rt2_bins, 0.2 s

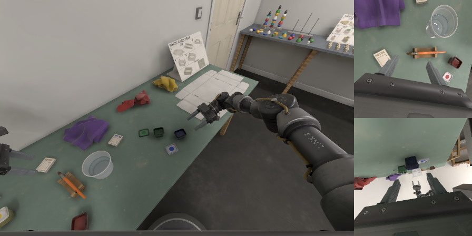R 597 -86 77, -41 81 -42, -89 -45 0, 70. L 334 546 152, 18 -34 -92, -72 -69 11, 74. Base. Head 0 48. Camera 129 1 641, 67 0 -74, 0 -100 0

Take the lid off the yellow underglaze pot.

0 128 128 128 128 128 128 93 95 155 137 129 122 134 84 128 128 128 128 128
